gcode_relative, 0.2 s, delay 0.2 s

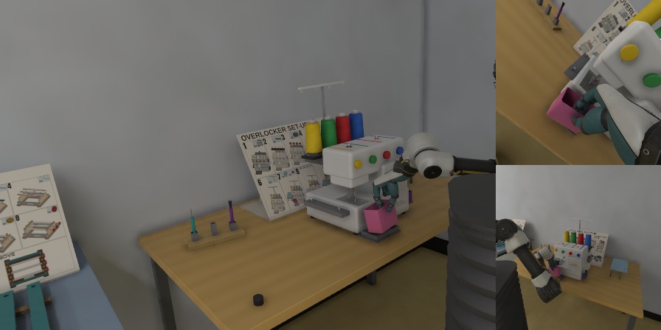R 319 -347 826, -2 -3 -100, 92 -39 0, 0, tips 15 41 124, 24 53 125, 7 53 125, -10 43 56, -22 41 51. Base. Camera 198 782 1277, 45 -86 -25, -89 -43 -10

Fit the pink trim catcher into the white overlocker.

G91 G1 X-0.7 Y-1.9 Z-3.2 A-0.8 B-2.8 C-1.7 S0.0
